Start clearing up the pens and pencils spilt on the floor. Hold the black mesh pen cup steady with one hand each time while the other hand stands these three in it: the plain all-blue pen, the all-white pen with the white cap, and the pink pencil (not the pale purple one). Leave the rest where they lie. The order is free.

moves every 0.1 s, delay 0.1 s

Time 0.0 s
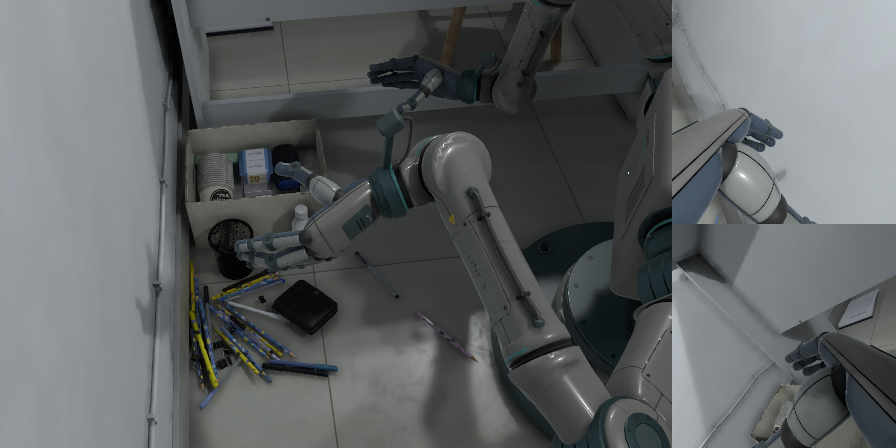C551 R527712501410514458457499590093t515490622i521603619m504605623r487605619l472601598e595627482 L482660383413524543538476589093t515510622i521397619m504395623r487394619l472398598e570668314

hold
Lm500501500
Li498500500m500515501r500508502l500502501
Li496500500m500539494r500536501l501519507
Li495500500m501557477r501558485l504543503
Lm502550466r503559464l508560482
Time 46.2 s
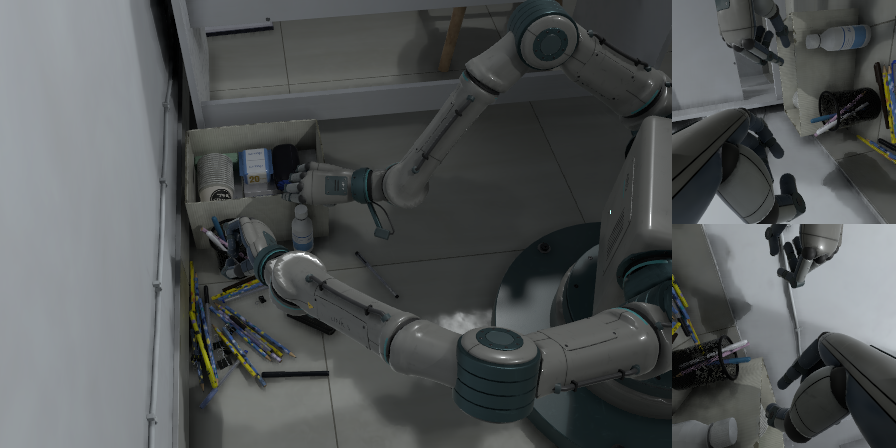C551 R484753470443566549418453467005t515530622i516565622m506536586r492531578l482532570e583665478 L456743428420557517486508401006t518470604i518434606m506464587r492468578l482467569e548684343

hold
hold
hold
hold
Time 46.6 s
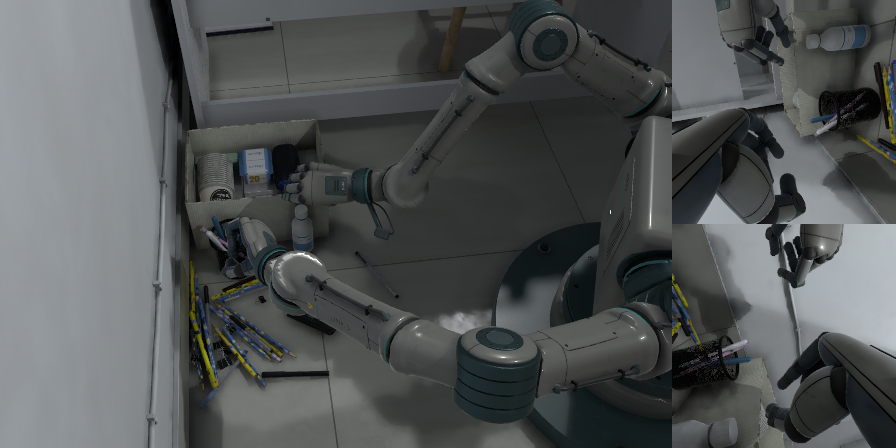C551 R484753470443566549418453468005t515530622i516565622m506536586r492531578l482532570e583665478 L456743428420557517486508401006t518470604i518434606m506464587r492468578l482467569e548684343

hold
hold
hold
hold
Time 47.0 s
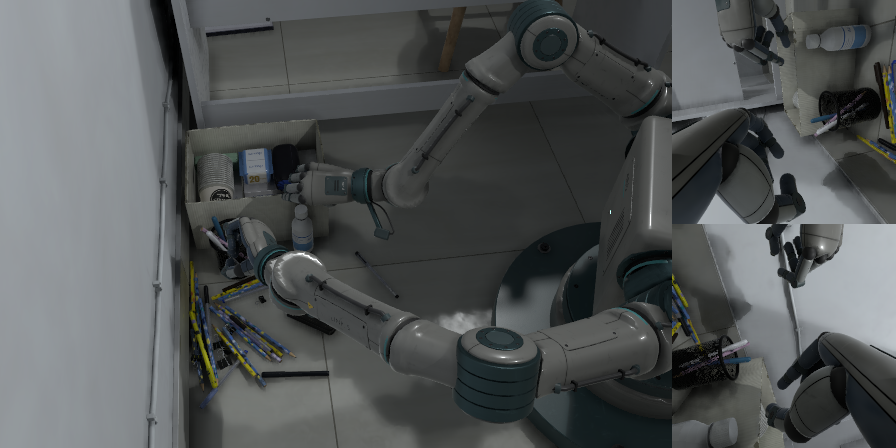C551 R484753470443566549418453468005t515530622i516565622m506536586r492531578l482532570e583665478 L456743428420557517486508401006t518470604i518434606m506464587r492468578l482467569e548684343

done
